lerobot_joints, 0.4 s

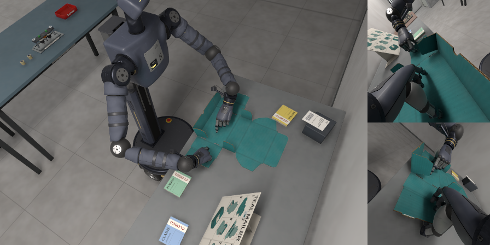R joints 28 45 -37 82 94 -66 -73, 499 -234 3, 2 14 -99, 17 98 14, 27, tips 16 18 107, 16 76 108, 6 43 74, -10 40 66, -21 39 60. L joints 39 22 -54 86 69 -67 -46, 490 11 13, 1 -1 -100, -4 100 -1, 71, tips 15 13 122, 16 -102 125, 6 -44 75, -10 -40 67, -21 -39 59. Torso joints 748. Base. Camera 837 -760 1255, -36 45 -82, 86 51 -10
{"right_j1.pos": 27.9, "right_j2.pos": 45.0, "right_j3.pos": -37.3, "right_j4.pos": 81.8, "right_j5.pos": 94.4, "right_j6.pos": -66.1, "right_j7.pos": -72.7, "right_grip.pos": 28, "right_thumb_x.pos": 16.3, "right_thumb_y.pos": 17.8, "right_thumb_z.pos": 106.8, "right_index_x.pos": 16.1, "right_index_y.pos": 76.4, "right_index_z.pos": 107.8, "right_middle_x.pos": 6.3, "right_middle_y.pos": 43.4, "right_middle_z.pos": 74.0, "right_ring_x.pos": -9.7, "right_ring_y.pos": 40.4, "right_ring_z.pos": 65.9, "right_little_x.pos": -21.5, "right_little_y.pos": 39.3, "right_little_z.pos": 60.0, "left_j1.pos": 39.2, "left_j2.pos": 21.8, "left_j3.pos": -53.8, "left_j4.pos": 85.7, "left_j5.pos": 68.9, "left_j6.pos": -67.1, "left_j7.pos": -46.1, "left_grip.pos": 73, "left_thumb_x.pos": 15.0, "left_thumb_y.pos": 12.7, "left_thumb_z.pos": 122.2, "left_index_x.pos": 15.5, "left_index_y.pos": -102.0, "left_index_z.pos": 124.6, "left_middle_x.pos": 6.0, "left_middle_y.pos": -43.6, "left_middle_z.pos": 74.7, "left_ring_x.pos": -9.9, "left_ring_y.pos": -39.9, "left_ring_z.pos": 66.6, "left_little_x.pos": -21.3, "left_little_y.pos": -38.8, "left_little_z.pos": 59.2, "t1.pos": 748.4, "forward.pos": 0.0, "left.pos": 0.0, "turn_left.pos": 0.0}

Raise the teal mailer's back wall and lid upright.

{"right_j1.pos": 29.3, "right_j2.pos": 45.3, "right_j3.pos": -37.0, "right_j4.pos": 85.3, "right_j5.pos": 94.2, "right_j6.pos": -67.0, "right_j7.pos": -68.3, "right_grip.pos": 28, "right_thumb_x.pos": 16.3, "right_thumb_y.pos": 17.9, "right_thumb_z.pos": 106.4, "right_index_x.pos": 16.1, "right_index_y.pos": 76.5, "right_index_z.pos": 107.8, "right_middle_x.pos": 6.3, "right_middle_y.pos": 43.5, "right_middle_z.pos": 73.8, "right_ring_x.pos": -9.8, "right_ring_y.pos": 40.7, "right_ring_z.pos": 65.7, "right_little_x.pos": -20.9, "right_little_y.pos": 39.1, "right_little_z.pos": 59.9, "left_j1.pos": 38.7, "left_j2.pos": 21.5, "left_j3.pos": -54.3, "left_j4.pos": 84.2, "left_j5.pos": 68.8, "left_j6.pos": -66.7, "left_j7.pos": -47.2, "left_grip.pos": 58, "left_thumb_x.pos": 14.9, "left_thumb_y.pos": 7.6, "left_thumb_z.pos": 123.2, "left_index_x.pos": 17.0, "left_index_y.pos": -91.0, "left_index_z.pos": 126.9, "left_middle_x.pos": 6.0, "left_middle_y.pos": -43.7, "left_middle_z.pos": 74.9, "left_ring_x.pos": -9.8, "left_ring_y.pos": -40.4, "left_ring_z.pos": 66.3, "left_little_x.pos": -21.1, "left_little_y.pos": -38.8, "left_little_z.pos": 59.0, "t1.pos": 747.7, "forward.pos": 0.0, "left.pos": 0.0, "turn_left.pos": 0.0}
